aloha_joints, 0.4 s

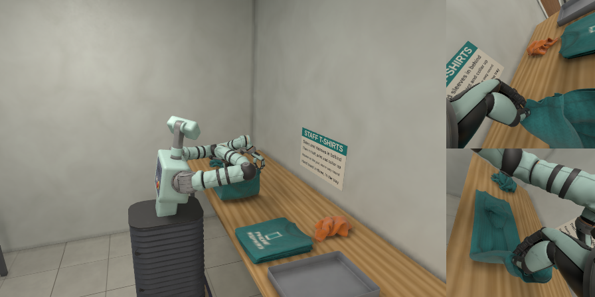R joints 104 46 -64 127 100 -89 89, 385 35 230, 0 0 -100, 70 72 -1, 0, tips 13 36 102, 18 48 105, 4 46 104. L joints 86 38 -43 89 94 -98 56, 598 37 230, 0 -1 -100, -83 56 -1, 0, tips 15 -34 102, 18 -47 105, 3 -46 104. Torso joints 196. Base. Camera -143 -1628 960, 27 91 -31, 96 -29 -1
[1.493, 0.671, -0.748, 1.546, 1.635, -1.710, 0.975, 0.00, 0.015, -0.034, 0.102, 0.018, -0.047, 0.105, 0.003, -0.046, 0.104, 1.812, 0.798, -1.119, 2.219, 1.737, -1.562, 1.555, 0.00, 0.013, 0.036, 0.102, 0.018, 0.048, 0.105, 0.004, 0.046, 0.104, 0.196, 0.000, 0.000, 0.000]

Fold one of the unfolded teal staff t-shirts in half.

[1.504, 0.693, -0.738, 1.545, 1.669, -1.727, 0.969, 0.00, 0.015, -0.048, 0.096, 0.017, -0.035, 0.100, 0.004, -0.042, 0.102, 1.842, 0.773, -1.117, 2.190, 1.756, -1.567, 1.562, 0.00, 0.014, 0.050, 0.096, 0.017, 0.036, 0.100, 0.004, 0.043, 0.102, 0.195, 0.000, 0.000, 0.000]
